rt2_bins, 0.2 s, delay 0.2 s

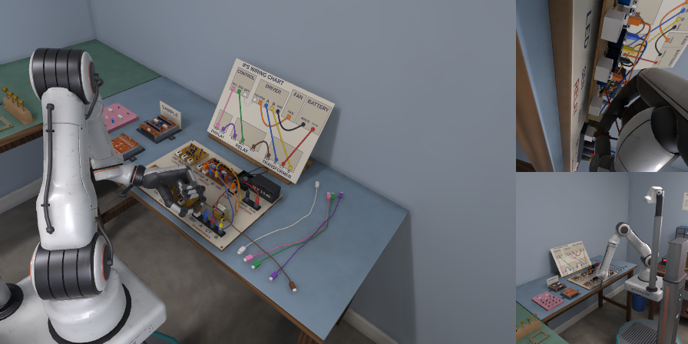R 462 81 862, 1 -91 -41, 100 0 5, 0, tips 22 53 154, 27 81 157, 9 64 90, -14 61 80, -31 59 73. Base. Camera -66 -474 1719, 62 42 -66, 63 -77 11

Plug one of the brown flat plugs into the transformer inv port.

0 127 127 125 128 126 128 255 128 128 128 128 128 128 128 128 128 128 128 128 128 128 128 128 128 128
